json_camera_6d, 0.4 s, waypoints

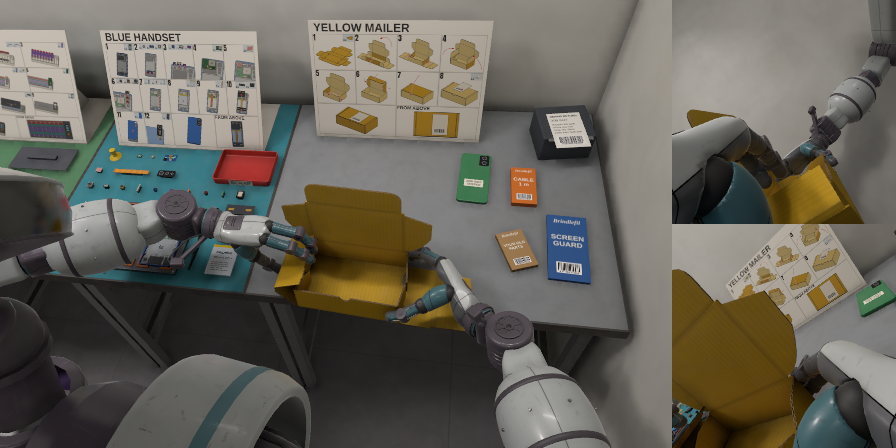R 127 121 1085, -88 8 46, 22 -79 57, 119, tips 21 -18 149, 30 130 151, 6 130 154. L -92 77 1106, 73 52 44, -65 32 69, 87, tips 21 -4 153, 30 -112 154, 5 -112 154. Base. Camera 986, -10 -60 -79
{"right": {"position": [0.127, 0.121, 1.085], "rotation": [-0.415, -0.606, -0.679, 0.225, -0.791, 0.569], "gripper": 0.119, "thumb": [0.021, -0.018, 0.149], "index": [0.030, 0.130, 0.151], "middle": [0.006, 0.130, 0.154]}, "left": {"position": [-0.092, 0.077, 1.106], "rotation": [-0.218, 0.791, -0.571, -0.646, 0.322, 0.692], "gripper": 0.087, "thumb": [0.021, -0.004, 0.153], "index": [0.030, -0.112, 0.154], "middle": [0.005, -0.112, 0.154]}, "base": [0.000, 0.000, 0.000]}

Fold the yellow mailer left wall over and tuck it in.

{"right": {"position": [0.127, 0.121, 1.086], "rotation": [-0.416, -0.608, -0.676, 0.225, -0.789, 0.571], "gripper": 0.113, "thumb": [0.020, 0.008, 0.153], "index": [0.030, 0.113, 0.155], "middle": [0.006, 0.110, 0.155]}, "left": {"position": [-0.095, 0.090, 1.089], "rotation": [-0.222, 0.790, -0.571, -0.812, 0.174, 0.557], "gripper": 0.095, "thumb": [0.021, 0.000, 0.153], "index": [0.030, -0.115, 0.154], "middle": [0.005, -0.116, 0.154]}, "base": [0.000, 0.000, 0.000]}
